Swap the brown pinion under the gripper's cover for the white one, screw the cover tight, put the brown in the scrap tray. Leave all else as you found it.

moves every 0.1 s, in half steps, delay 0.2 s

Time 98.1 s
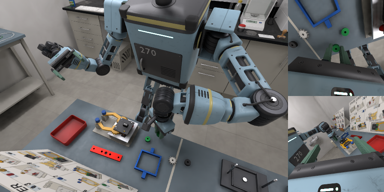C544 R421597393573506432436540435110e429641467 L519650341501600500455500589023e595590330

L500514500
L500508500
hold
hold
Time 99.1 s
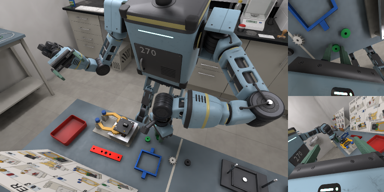C544 R421597393573506432436540435110e429641467 L519654341501600500457500590034e595592331

L500496500499502502500
L498480499496512509500
L496462499495522516500
L496446499494526520500
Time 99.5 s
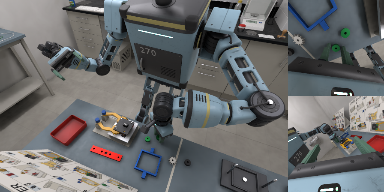C544 R421597393573506432436540435110e429641467 L518652341498600499461500592034e596591331

L490436501495528523500
L484438502495528523500
L476446503496528521500
L468456505497528522500
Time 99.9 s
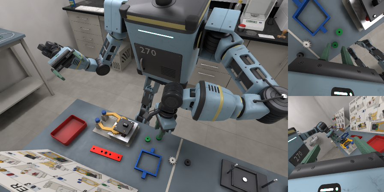C544 R421597393573506432436540435110e429641467 L516639341481598496480500598034e603586331

L460464507499528523500e503488499
L450474510502528523500
L442484512505530522500
L434494517505530522500
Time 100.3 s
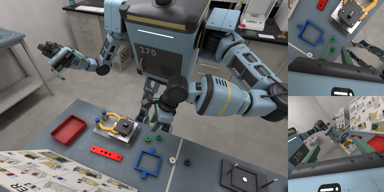C544 R421597393573506432436540435110e429641467 L509632342466594500499499600034e604584331

L428498515503528524503
L427502517503528524500
L429504518503528524500
L435502515503524521500
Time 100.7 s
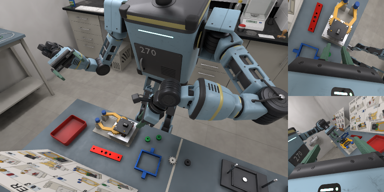C544 R421597393573506432436540435110e429641467 L492631346451586514524498597037e596589330

L446500513503520517500
L463500509504514512500
L478502505502508508500
hold
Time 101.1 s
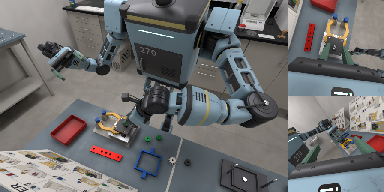C544 R421597393573506432436540435110e429641467 L481631349444579525539499592037e589593330

hold
hold
L500500500
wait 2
L500516500500500500491e500500500
L500530500500500500488
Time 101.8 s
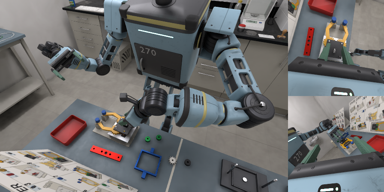C544 R421597393573506432436540435110e429641467 L479631349443578526541500591037e588594331

L500532500
L500528500
L500522500
L500512500
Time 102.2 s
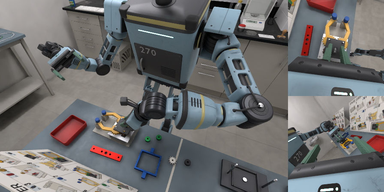C544 R421597393573506432436540435110e429641467 L479637349443578526541500591025e588596331

L500506500
hold
hold
L500500500500500500475
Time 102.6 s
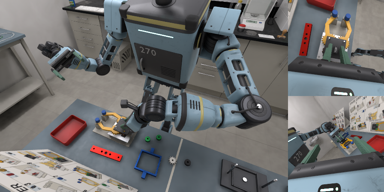C544 R421597393573506432436540435110e429641467 L479639349443578526541500591025e588597332

hold
hold
hold
hold
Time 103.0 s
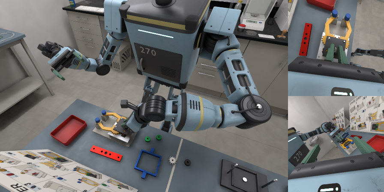C544 R421597393573506432436540435110e429641467 L479639349443578526541500591013e588597332

hold
L500486500
L500472500
L503462499
R505502496501498503491 L509458497500498500500
R524512475501494513500e481490511 L539460480500492500500
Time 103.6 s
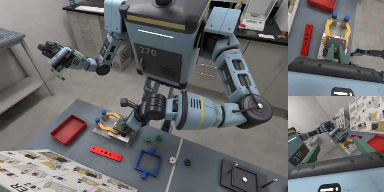C544 R421597393573506432436540435110e429641467 L479636349443578525541500591013e588596331

R545524453503488524486e475484502 L572466466500484500500
R561534440505482529500e480486475 L593478456500480500500
R566534436505482532490e486488455 L597486454502478501500
R564536435507482533500e487488446 L598492452502478501500
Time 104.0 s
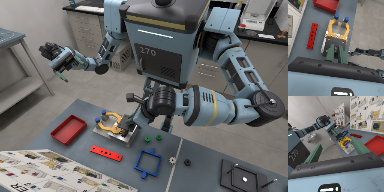C544 R428600386576516437436534431091e425638465 L490627344441578520533501595013e603589332

R563534434504482534490 L598488452500478500500
R561534432505482532500 L597488454501478498500
R561536432505482532490 L598488452500478500500
R563536434504482534500e503478430 L598490452500478500500
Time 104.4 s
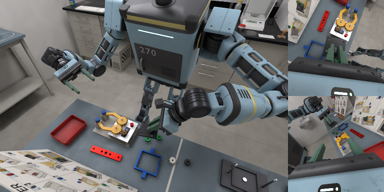C544 R442608371577538449440521423071e423635453 L512625334438578510516500599013e625584341

R562536438504482534489e509478427 L598490452500478500500
R563538441506482535500e511476428 L598490452500478500500
R562542445505484532500e515476433 L598490452500478500500
R567544446503486528500e525482440 L598488452498478499500
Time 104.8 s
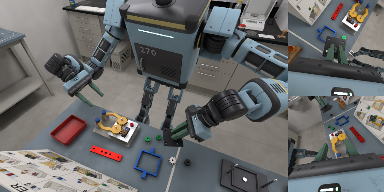C544 R456616357571559462448509415050e424630437 L534623323437578500499500600013e642576354

R572548449503486524497e533486445 L597488454498478499500
R568546458504490519500e534492455 L587490459500480500500
R557540468502492516500 L574492465500484500500
R538528482501494510500 L549496477500490500500
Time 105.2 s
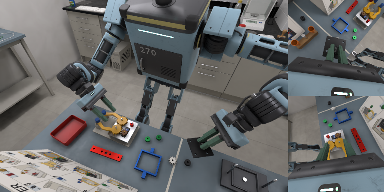C544 R471626345562574472457502410047e431627425 L555620313438578489483500598013e652567366

R520514492 L528496487500494500500
hold
R500502500500500500500
hold
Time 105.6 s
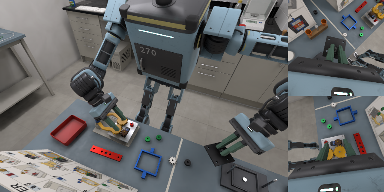C544 R478632342558578475460500409047e433627423 L564619308439578485476500597013e654565370

hold
hold
R510516492500500500497
R517534485
R516542487 L501500498
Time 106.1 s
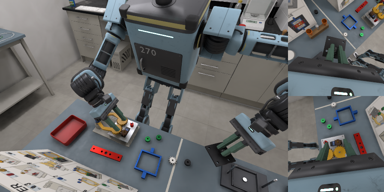C544 R478632342558578474460500409047e433626422 L564619308439578485476500597013e654565370

R510536492
R504528498
R501520498
R500514500
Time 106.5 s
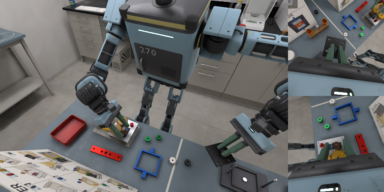C544 R482641339558578475460500408044e436629423 L564619308439578485476500597013e654565369

R500508500
hold
R500504500
hold
hold
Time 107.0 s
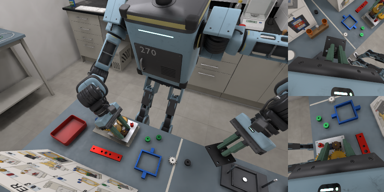C544 R482642339558578475460500409044e436629424 L564619308439578485476500597013e654565369

R500502500500500500497
R500500500500500500460
R498500499499500502460
hold
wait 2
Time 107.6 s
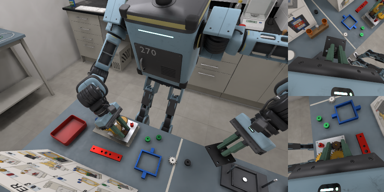C544 R482642339558578475460500408032e436629424 L564619308439578485476500597013e654565369

hold
R500488500
R500474500500502500500e503496492
R498462499500506500500e504494491
R496460499500512500500
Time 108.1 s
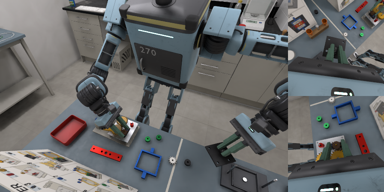C544 R481640339557578474459500409032e436628423 L564619308439578485476500597013e654565369

R483456503500524500500
R465460510501532498500
R445476521501534498500
R429494528500536500500
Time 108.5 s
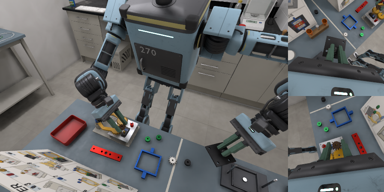C544 R478630340553578465445500417032e434628424 L564619308439578485476500597013e654565369

R421504529500536500500e475522556
R420506531500536500500e479520558
R420506531500536500500e479516558
R420506531499536502500e479512558
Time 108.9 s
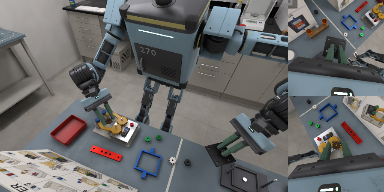C544 R463630346543577454427500432032e430631432 L564619308439578485476500597013e654565370

R419508533500536500500e482512557
R416506533500536500500e483510556
R417506532500536500500
R419506533500536500500
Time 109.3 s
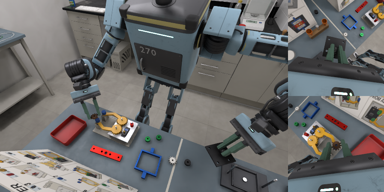C544 R443631354527577442409500458032e424635448 L564619308439578485476500597013e654565369

R419506533500536500500
R419506533499536502500e495506547
R428506529499532502500e499506538
R440504525500526500500e499504531
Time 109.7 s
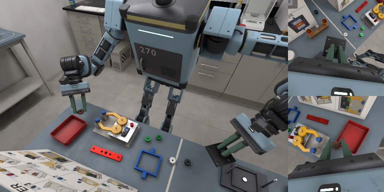C544 R425633361510577436401500484032e422635459 L564619308439578485476500597013e654565370

R459504519500518500500
R477502509500510500500
R491502503
R497500501500502500500
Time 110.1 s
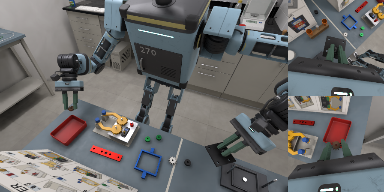C544 R415633365501576435400500498032e421636464 L564619308439578485476500597013e654565369

hold
hold
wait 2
R499510468
R500522435
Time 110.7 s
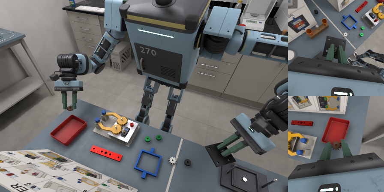C544 R415633365501576435400500499032e421636464 L564619308439578485476500597013e654565369

R499542421
R500558423
R500564452
R500560481
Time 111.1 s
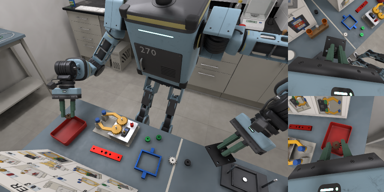C544 R415640351501577436400500499032e424636453 L564619308439578485476500597013e654565369

R501546496e518514509
R500524500
R499510502
hold
